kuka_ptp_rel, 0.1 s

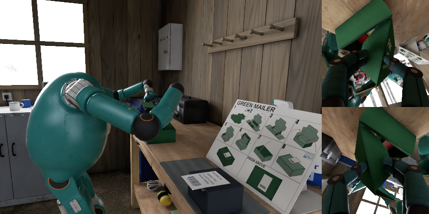R joints 58 60 -28 112 108 -72 -159, 427 -87 147, -2 75 -66, -84 -38 -40, 34, tips 0 -26 144, 12 23 145, -12 28 146. L joints 52 64 -21 107 114 -79 -169, 433 149 147, -5 -75 -66, 83 -40 40, 33, tips 0 26 145, 12 -22 145, -12 -26 146. Torso joints 468. Base. Camera 92 -1129 375, 29 94 -16, 96 -29 1

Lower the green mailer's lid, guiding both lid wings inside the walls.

R: PTP_REL {A1 -3.01, A2 0.69, A3 0.83, A4 1.73, A5 -1.06, A6 2.10, A7 -1.94}
R: GRIP(17.4)
L: PTP_REL {A1 -4.61, A2 -3.40, A3 5.20, A4 1.35, A5 -3.35, A6 -1.94, A7 -0.98}
L: GRIP(16.0)
L: SET_thumb({thumb_x 0.0, thumb_y -1.0, thumb_z -0.3})
